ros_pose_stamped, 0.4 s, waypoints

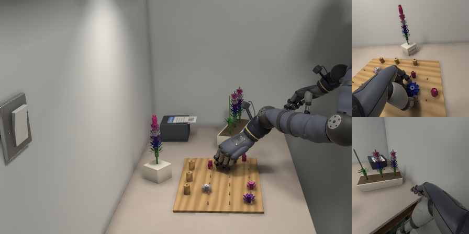R 335 -147 104, 34 37 -86, 78 -63 3, 96, tips 15 -12 123, 21 106 124, 4 106 125, -13 107 122, -28 104 102. L 516 221 26, 31 -28 -91, -68 -74 0, 22, tips 15 -22 124, 15 -74 126, 6 -43 74, -10 -40 66, -22 -39 60. Camera 115 1601 652, 36 -88 -30, -93 -37 -5
right_pose: {position: {x: 0.3354, y: -0.1473, z: 0.1040}, orientation: {x: -0.870, y: -0.418, z: -0.241, w: 0.099}}
right_gripper: {position: 0.0960}
right_thumb: {thumb_x: 0.0150, thumb_y: -0.0121, thumb_z: 0.1231}
right_index: {index_x: 0.0211, index_y: 0.1057, index_z: 0.1242}
right_middle: {middle_x: 0.0039, middle_y: 0.1063, middle_z: 0.1253}
right_ring: {ring_x: -0.0125, ring_y: 0.1067, ring_z: 0.1216}
right_little: {little_x: -0.0282, little_y: 0.1044, little_z: 0.1022}
left_pose: {position: {x: 0.5158, y: 0.2212, z: 0.0258}, orientation: {x: 0.910, y: -0.354, z: 0.202, w: 0.077}}
left_gripper: {position: 0.0217}
left_thumb: {thumb_x: 0.0149, thumb_y: -0.0217, thumb_z: 0.1244}
left_index: {index_x: 0.0153, index_y: -0.0737, index_z: 0.1257}
left_middle: {middle_x: 0.0064, middle_y: -0.0432, middle_z: 0.0739}
left_ring: {ring_x: -0.0101, ring_y: -0.0399, ring_z: 0.0661}
left_little: {little_x: -0.0218, little_y: -0.0389, little_z: 0.0597}

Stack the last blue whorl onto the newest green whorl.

right_pose: {position: {x: 0.3355, y: -0.1470, z: 0.1040}, orientation: {x: -0.873, y: -0.412, z: -0.241, w: 0.098}}
right_thumb: {thumb_x: 0.0149, thumb_y: -0.0120, thumb_z: 0.1231}
right_index: {index_x: 0.0211, index_y: 0.1056, index_z: 0.1243}
left_pose: {position: {x: 0.5159, y: 0.2214, z: 0.0259}, orientation: {x: 0.910, y: -0.354, z: 0.202, w: 0.077}}
left_gripper: {position: 0.0048}
left_thumb: {thumb_x: 0.0158, thumb_y: -0.0333, thumb_z: 0.1216}
left_index: {index_x: 0.0162, index_y: -0.0620, index_z: 0.1230}
left_middle: {middle_x: 0.0064, middle_y: -0.0432, middle_z: 0.0714}
left_ring: {ring_x: -0.0101, ring_y: -0.0404, ring_z: 0.0636}
left_little: {little_x: -0.0208, little_y: -0.0399, little_z: 0.0577}
